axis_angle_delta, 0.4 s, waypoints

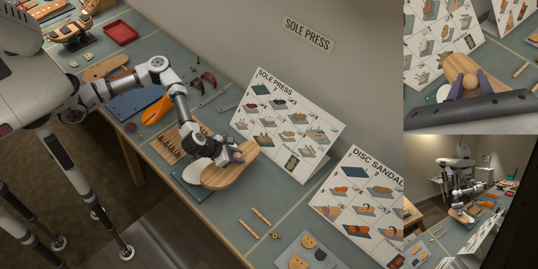R 615 -528 993, 67 -38 -64, -50 -87 0, 31. Base. Camera 72 -943 2043, 39 45 -80, 75 -66 -1

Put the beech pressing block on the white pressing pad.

position: -1.7 9.0 -1.2; rotation: 0.86 0.50 -0.11 0.4; gripper: 0.0
base: 0.0 0.0 0.0
